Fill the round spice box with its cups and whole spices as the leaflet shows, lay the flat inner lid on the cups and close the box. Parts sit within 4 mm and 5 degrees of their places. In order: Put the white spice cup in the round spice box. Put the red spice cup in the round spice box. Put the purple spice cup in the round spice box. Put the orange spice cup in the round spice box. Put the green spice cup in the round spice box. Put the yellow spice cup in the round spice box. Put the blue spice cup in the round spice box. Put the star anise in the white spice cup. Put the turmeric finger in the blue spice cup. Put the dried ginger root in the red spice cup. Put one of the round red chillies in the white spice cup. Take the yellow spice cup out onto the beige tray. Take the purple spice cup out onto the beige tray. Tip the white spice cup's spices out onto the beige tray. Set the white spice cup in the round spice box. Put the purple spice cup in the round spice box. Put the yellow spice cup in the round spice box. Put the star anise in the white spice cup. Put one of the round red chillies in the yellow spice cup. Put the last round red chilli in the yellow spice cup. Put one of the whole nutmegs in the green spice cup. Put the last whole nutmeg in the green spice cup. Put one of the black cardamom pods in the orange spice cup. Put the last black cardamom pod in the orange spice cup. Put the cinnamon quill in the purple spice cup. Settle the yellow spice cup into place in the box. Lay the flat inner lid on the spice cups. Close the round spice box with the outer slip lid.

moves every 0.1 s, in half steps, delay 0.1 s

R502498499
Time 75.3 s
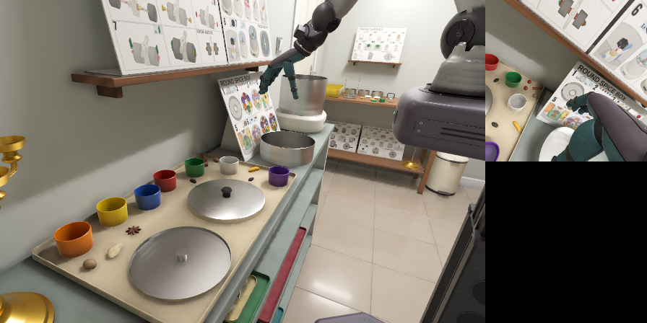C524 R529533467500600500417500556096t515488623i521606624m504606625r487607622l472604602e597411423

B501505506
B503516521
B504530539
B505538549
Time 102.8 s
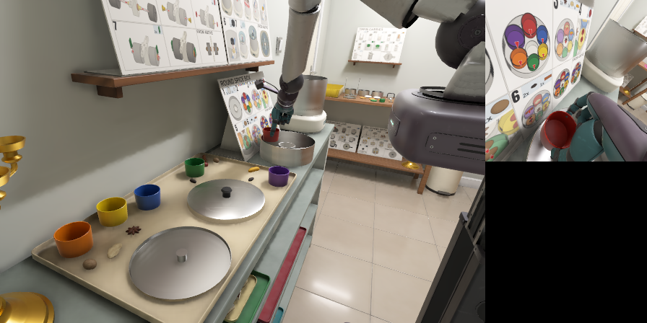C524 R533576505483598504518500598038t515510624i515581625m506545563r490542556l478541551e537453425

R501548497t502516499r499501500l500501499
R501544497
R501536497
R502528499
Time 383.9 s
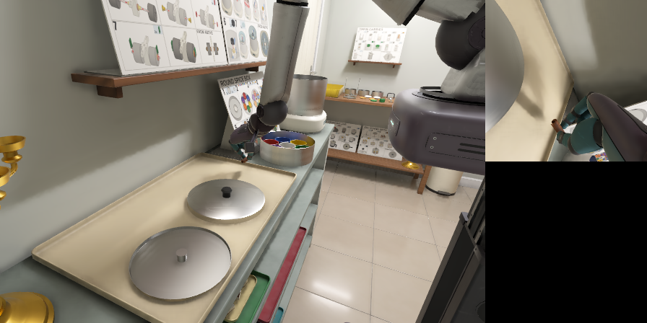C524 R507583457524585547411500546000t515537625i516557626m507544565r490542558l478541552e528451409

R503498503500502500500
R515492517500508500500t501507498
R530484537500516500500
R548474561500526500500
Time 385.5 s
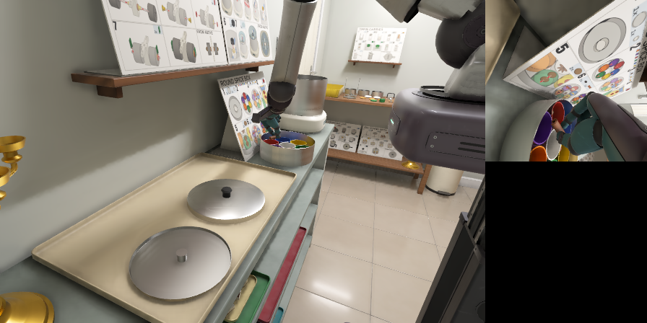C524 R533573488544585530442500582000t516536625i516557626m507544567r490542560l479540554e533447416

hold
R503520501
R504540500
R504554500
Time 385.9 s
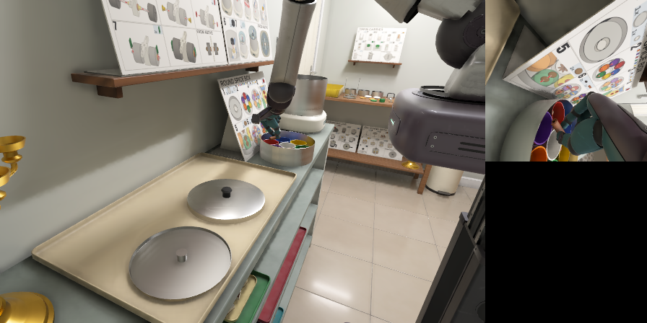C524 R533575488544584531442500582000t516536625i516557626m507544567r490542560l479540554e533448416

R503554501501500502500
R503544501
R502536499
hold
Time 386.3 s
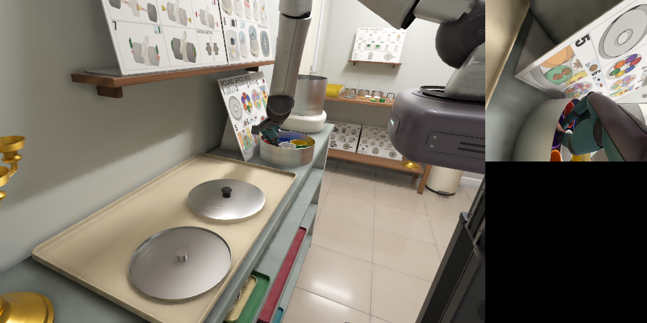C524 R533583488544585531443500582000t516536625i516557626m507544567r490542560l479540554e532455420

R502510499
hold
hold
hold
Rt501505499i501495499m500500501r500500501
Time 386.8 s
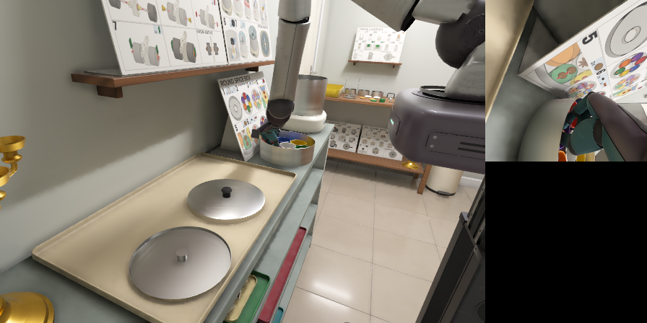C524 R533585488543585531442500582000t516536625i516557626m507544567r490542560l479540554e531457421

Rt500502500i500498500m500500501r500500501
Rt500499500i500501500m500500499r500500499
Rt500497500i500503500m500500499r500500499
Rt500495499i499505499
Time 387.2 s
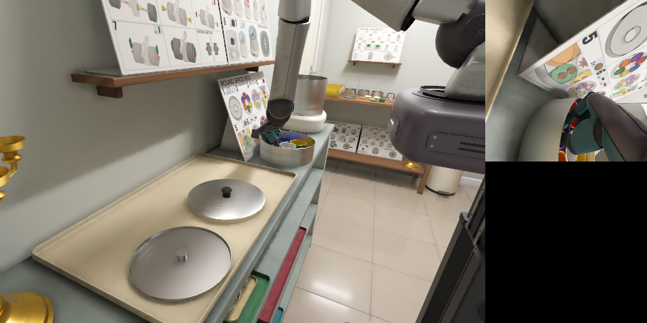C524 R533585488543585531442500582001t516535625i516558627m507544567r490542560l479540554e531457421

Rt500494500i499506499m500499503r500500502l500500502
Rt499497500i499504499m500498504r500499505l500500503
Ri500501500m500499504
R503496501498500501500t500501500m500499503r500499503
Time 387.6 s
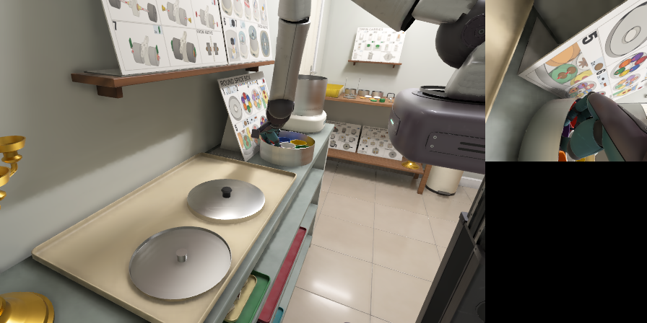C524 R533585488543585531442500582008t515530625i515563625m507543570r490541563l478540556e531457421

R508482503i500499500r500500502l500500502
R515464508495500504500m499500502
R540456525491500513500e576442551
R566454542484500523500r500500501l500499501e628432591
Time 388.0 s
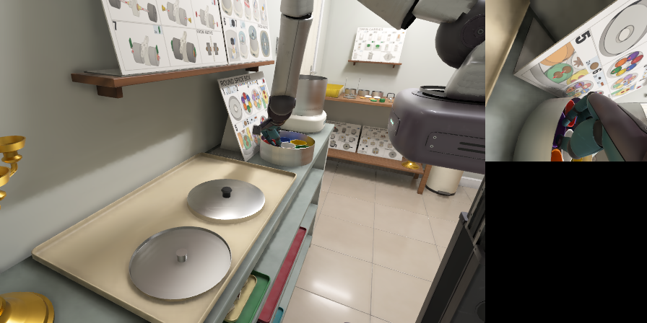C524 R534582489542586530442500582006t515531625i515562626m506542573r490541565l478540559e533455421

R590458557479500530500m500501501e677432616
R601456566476500533500m500501501e709438613
R603454569477500535500m500501501l501500500
R600452568477500535500
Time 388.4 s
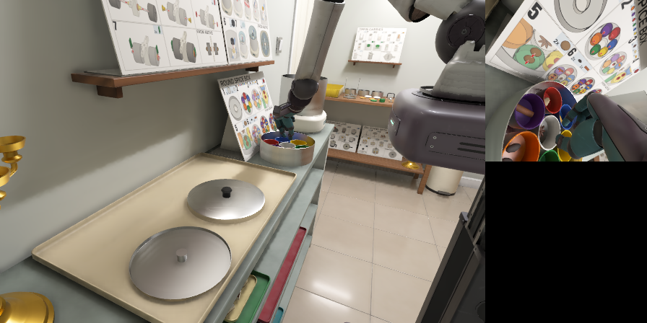C524 R547576498528594519443501582007t515531625i515562626m506543574r490540566l478539559e556444437

R585456560481500531500
R569462549485500525500
R543474531490500516500
hold
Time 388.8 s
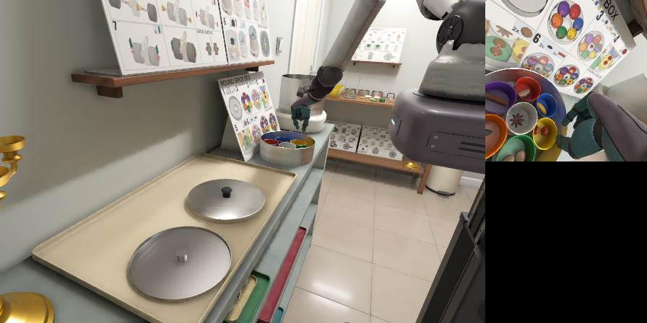C524 R560570507513599509443500582007t515531625i515562626m506543574r490540566l479540559e590440446

hold
hold
hold
R502510499503500497500t500495500i500505500
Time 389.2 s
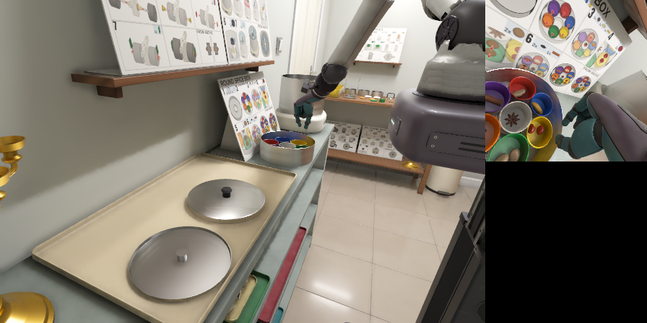C524 R561569508511599507443500582007t515531625i515562626m506543574r490540566l479540559e598440447

R502520499506500493500t500483500i500517500
R502520499506500493500t500477500i500524500
hold
hold
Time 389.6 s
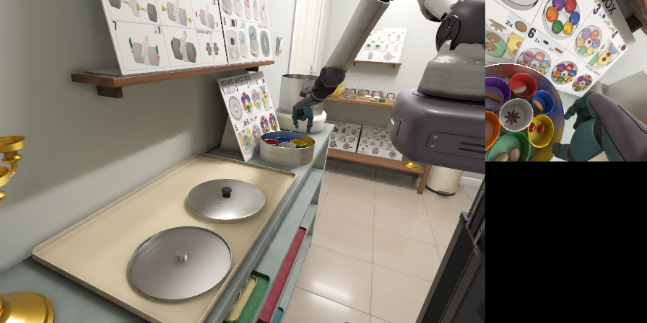C524 R562571508514599509443500582034t515514625i515581626m506544574r490540566l479540559e595441448

hold
hold
hold
hold
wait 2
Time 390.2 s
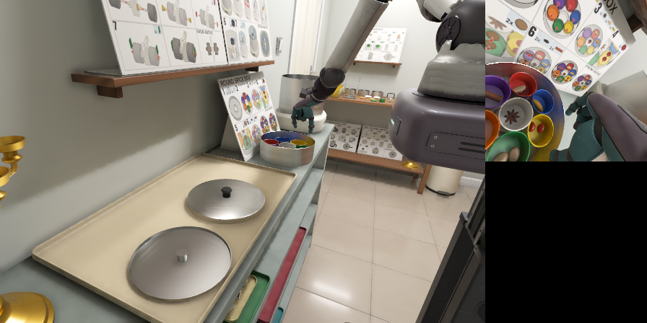C524 R562572508514599510443500582043t515507625i515587626m506544574r490540566l479540559e594442448

hold
R500514496
R500532496
R500550496
R501556497
R501554497
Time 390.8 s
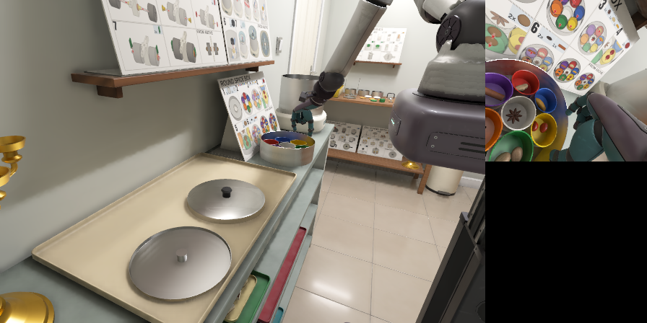C524 R562576508514599510443500582043t515507625i515587626m506544574r490540566l479540559e593445450

R502548499
R501540497
R501532497
R501520497
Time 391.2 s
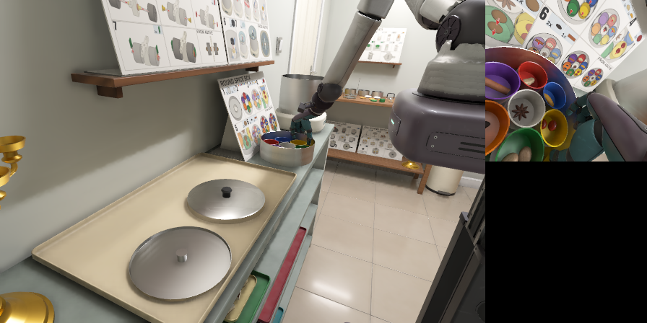C524 R562584508514599510443500582043t515507625i515587626m506544574r490540566l479540559e593452454

hold
hold
hold
hold
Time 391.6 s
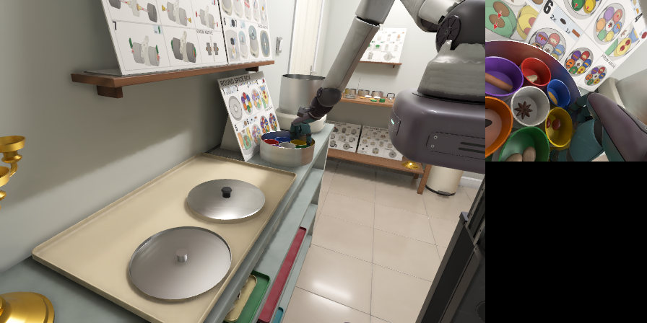C524 R562587508514599510443500582043t515507625i515587626m506544574r490540566l479540559e593454455

Rt500510500i500490500
Rt500504500i500496500r500500499
Rr500499500
Rt500500499i500498500
Rt500507499i500492499m500500499r500500499l500500499
Rt501512499i501486499m500500497r500500497l500500497
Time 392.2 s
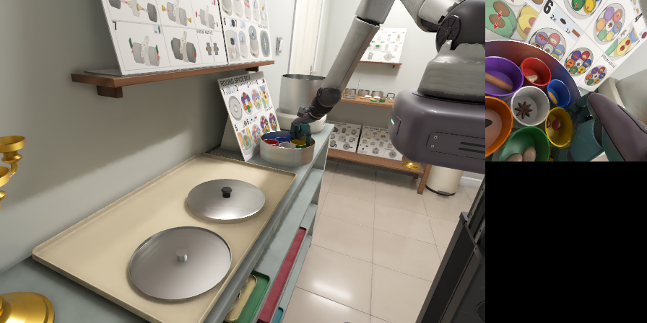C524 R562587508514599510443500582037t515511625i515582626m506544574r490540566l479539559e593454455

Rt501514499i501486498
Rt501516498i501485498m500500497r500500497
R502496499i501485498m500500497r500500497l501501498
R504492500m500500497l501501498
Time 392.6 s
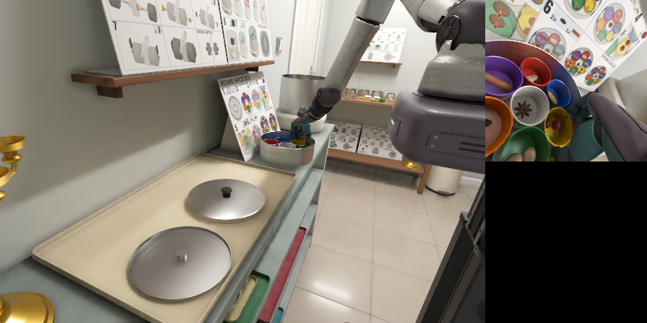C524 R562587508514599510443500582033t515514624i515579625m506544571r490540563l479540556e593454455

Rm500500497r500500497l501501498
R506498499m500500497r500500497l500500498
R504502498
Rm500500497r500501497l500500498
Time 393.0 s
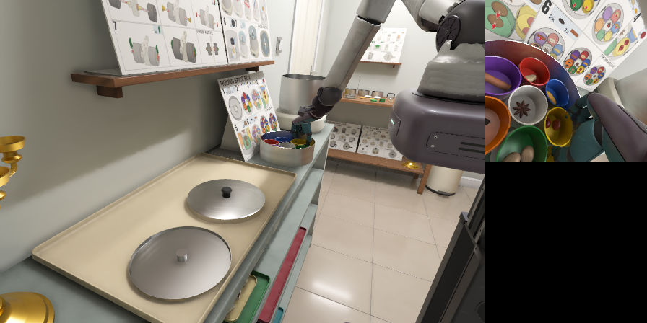C524 R562587509514599510443500582032t515514624i515579625m506544567r490540559l479541554e594454455

hold
Rm500500497l500501498
hold
Rt500515498m500501498r499501499
Rt500511499i501488499
Rt500504500i500496500m500500501r500501500
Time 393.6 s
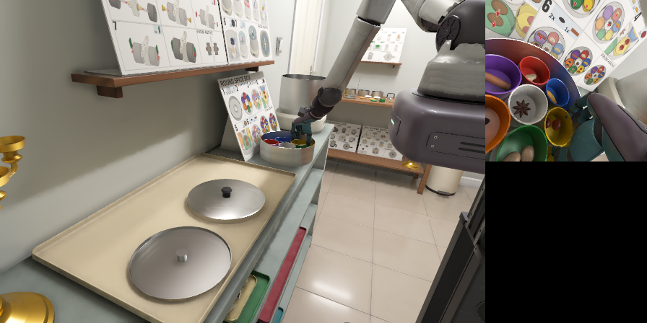C524 R562587509514599510443500582033t515514624i515579625m506544563r490541557l478541551e594454455

Rt500499500i500501500r501499501
Rt500497500i500503500
Rt500495500i500505500
Rt500493500i500507500m500499505r499500503l500500503
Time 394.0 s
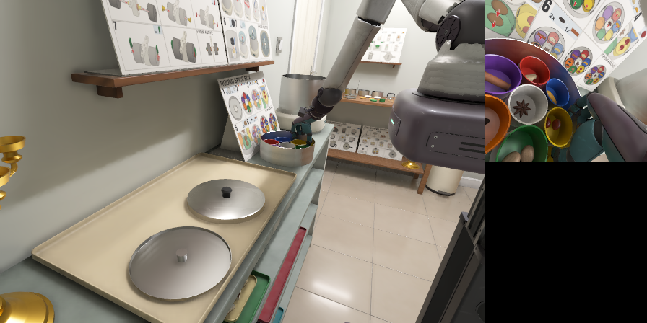C524 R562587509514599510443500582036t515512624i514582625m506544564r491540557l478541551e594454455

Rt500495500i500505500m500500506r499499504l500499503
Rt500498500m500500506r499500507l501498506
Ri501500500m500500506r500500505
Rl500500503
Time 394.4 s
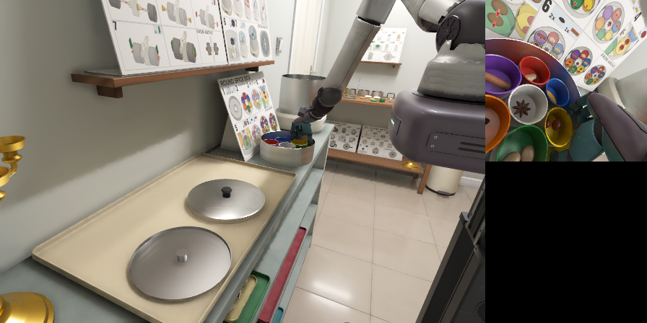C524 R562587509514599510443500582044t515506624i514587625m506544570r490540563l479540556e594454455

R501496497m500500503r500500502l500500502
R501482497l500500502
R501464497
R501446497r500500501
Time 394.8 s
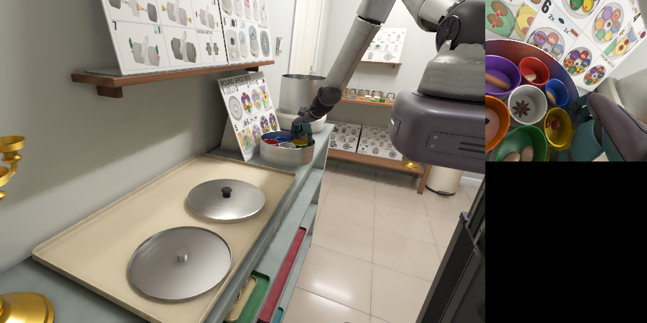C524 R562586509514599510443500582044t515507624i515587625m506543574r490540565l479540559e594454455

R501436497
R501430497
R501432497
R501438497
